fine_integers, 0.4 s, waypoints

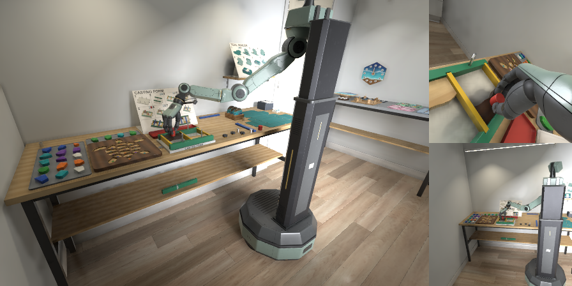R 330 693 70, 1 6 -100, -41 91 5, 22, tips 20 35 148, 31 75 150, 8 76 149, -14 51 67. Base. Camera -779 1112 488, 77 -50 -39, -54 -84 1
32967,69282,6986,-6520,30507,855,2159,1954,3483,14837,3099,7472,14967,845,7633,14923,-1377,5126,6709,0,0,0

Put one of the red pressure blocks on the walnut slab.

32970,69301,6964,-6522,30507,848,2443,1942,3337,14856,3197,7603,14986,845,7733,14923,-1375,5130,6702,-2,0,2
